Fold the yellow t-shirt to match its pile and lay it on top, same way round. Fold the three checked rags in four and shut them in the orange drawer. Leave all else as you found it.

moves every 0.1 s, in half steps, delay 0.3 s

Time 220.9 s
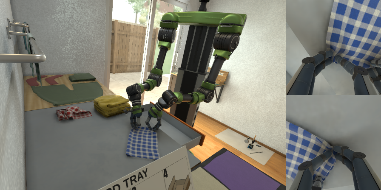C521 R500634463500600500452500588004t500488645i512508646m488510647e530578555 L528634461500600500401500489003t500512646i512491647m488491648e620581509

Rt500499499i500495500m500493499 Lt500488495i500509495m500510495
R501504503t500502500i500497500m500495499 Lt500476488i500517490m500518490
Rt500514495i500492496m500490495 Lt500468480i500523485m500523485
Rt500525487i500485491m500483490 Lt500470481
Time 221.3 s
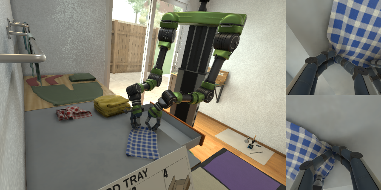C521 R500634463500600500452500588000t500488645i512504647m488505647e530578555 L528634462500600500401500489000t500512645i512497647m488498647e619581509

Rt500532480i500478486m500475485 L503502502t500471482i500522487
Lt500472483
R499500502m500477487
Rt500526483
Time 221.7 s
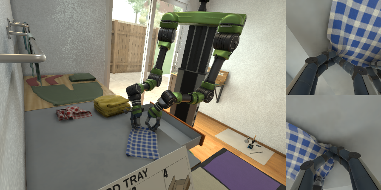C521 R500634463500600500453500588000t500494643i512498644m488503646e531578555 L528634461500600500401500489000t500509644i512498645m488499646e619581509

Ri500484490
R500498500 L503500502
R499486497 L502490497
R501474491 L503478492
R500464488 L500468488
R500460486 L501464487
R500458486 L500460486
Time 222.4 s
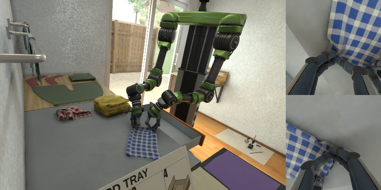C521 R500634463500600500452500588000t500495643i512497643m488503646e530577555 L528633461500600500401500489000t500509644i512499645m488499646e619581508

R500456486500502500500 L501458484498502499500
R500454486 L501458484
R500454486500504500500 L502458482500504500500
R500454486 L502456482500504500500
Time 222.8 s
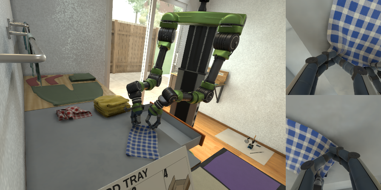C521 R500627460500600500453500588000t500495643i512497643m488503646e530577553 L528627459500600500401500489000t500508644i512499645m488499645e617581507

R500456486500504500500 L502456482
R500456486500504500500 L502456482500504500500
R500456486 L501456484
R500454486500504500500 L501456484500504500500
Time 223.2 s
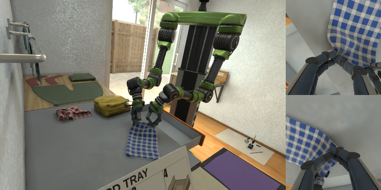C521 R500620457500600500454500589000t500495643i512497643m488502646e529576550 L528620456500600500400500491000t500508644i512499645m488499645e615580505

R500456486 L501456484
R501456487500504500500 L502456482499504497500
R500456486 L502456482
R500454486500504500500 L502458482500504500500
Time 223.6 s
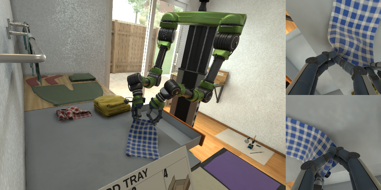C521 R499613455500600500456500590000t500495643i512497643m488502646e528574547 L527613453500600500400500493000t500508644i512499645m488499645e613579502

R499458487 L501460484
R501470491 L500470488500502500500
hold
R500494500
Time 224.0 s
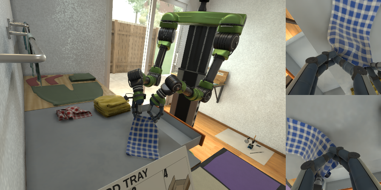C521 R499606452501600500458500591000t500495643i512497643m488502646e527572544 L527606449500600500400500495000t500508644i512499645m488499645e610578500

hold
hold
R501498503
hold
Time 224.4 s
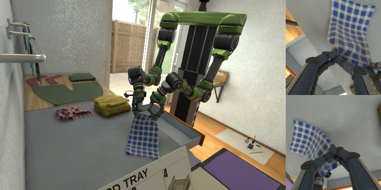C521 R499603451501600500458500591000t500495643i512497643m488502646e526572543 L527603448500600500400500496000t500508644i512499645m488499645e609577499

hold
R501484503497502501500 L502484501497502501500
R501470503494504501500 L502470501
R502456504494504501500 L502456501494504501500
R501454506494504501500 L502454501494504501500
R501454506494504501500 L502454501494504501500
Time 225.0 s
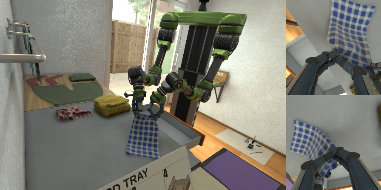C521 R499602451500600500459501591000t500495643i512497643m488502646e526572543 L527602448500600499400500496000t500508644i512499645m488499645e609577498

R502454504494504501500 L502454501494504501500
R502454504494504501500 L500454500494504501500
R502452504494504501500 L500454500493504500500
R502454504494504501500 L500454500493504500500
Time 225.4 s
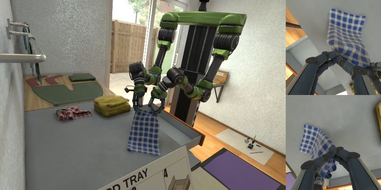C521 R499595452500600496461504592000t500495643i512497643m488502646e526572543 L527595448499600496400499498000t500508644i512499645m488499645e607577497

R502454504494504501500 L502454501493504500500
R502454504494504501500 L502452501494504501500
R503454507493506500500 L502454501494504501500
R501454513493506500500 L501454506494506501500
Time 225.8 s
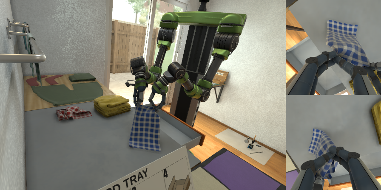C521 R499587452499600493463506593000t500495643i512497643m488502646e526572542 L527587448498600493400498501000t500508644i512499645m488499645e605576496

R503456521492508502500 L501456513493508500500
R503458525492508502500 L500458519492510502500
R505458529492508502500t500525484 L501458522492510502500
R504458531492508502500 L502458520492508502500
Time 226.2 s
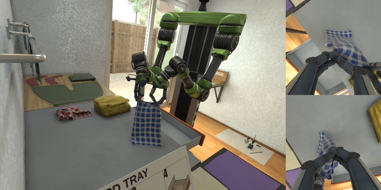C521 R500580453498599489466510594000t500495643i512497643m488502646e526572543 L527580448497599489400498504000t500508644i512499645m488499645e603575495

R504458528492510502500 L503458521492508502500
R504458528492510502500 L502458520492508502500
R504462528492510502500 L503460521492510502500
R504474535496512502500 L501472524494512501500
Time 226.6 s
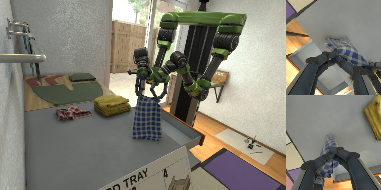C521 R500573457496599484471514594000t500495643i512497643m488502646e527573545 L527573451496599485400497509000t500508644i512499645m488499645e601574495

R504486543499514502500 L500486531498514499500
R503496547500516500500 L498496534501516498500
R504500550501516498500 L497500536501516498500
R504502550503516499500 L498502534501516498500
